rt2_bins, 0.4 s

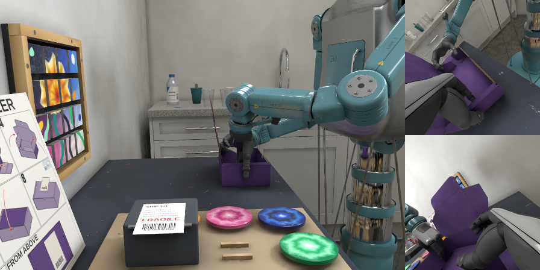R 412 -116 69, 16 97 -16, 98 -14 12, 61, tips 15 9 124, 21 84 125, 4 85 125. L 442 66 36, 4 23 -97, 14 96 23, 11, tips 16 -26 124, 16 -59 124, 7 -45 63. Base. Camera 690 958 322, -14 -97 -18, -99 15 -2

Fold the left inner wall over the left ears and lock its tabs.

0 128 128 128 128 128 128 96 128 128 128 128 128 128 129 128 128 128 128 125 129 128 128 223 127 125 129 127 123 129 128 129 136 128 128 128
